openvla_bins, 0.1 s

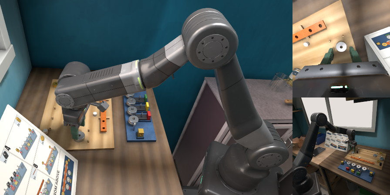R -237 112 739, -17 75 64, -12 63 -77, 51. Base. Camera 1509, 17 -75 -64

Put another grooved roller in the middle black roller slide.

127 133 132 128 128 128 119 128 128 128
